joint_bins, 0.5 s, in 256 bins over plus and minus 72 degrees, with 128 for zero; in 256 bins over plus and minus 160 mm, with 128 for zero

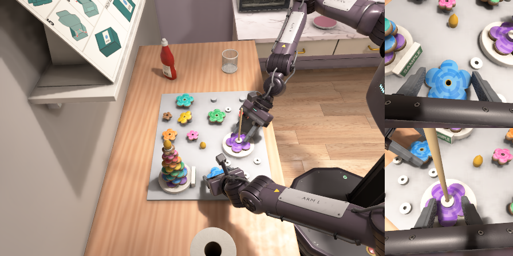R joints 93 50 -117 117 -22 -24 -80, 524 -63 63, 54 46 -71, 64 -77 0, 43. L joints 95 39 -126 83 -13 21 -101, 616 90 38, 27 -65 -71, -92 -38 0, 81. Torso joints 627. Camera 626 551 856, 8 -63 -77, -100 -4 -7

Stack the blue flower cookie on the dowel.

133 156 125 124 128 152 107 100 149 135 137 155 110 108 154 181 127
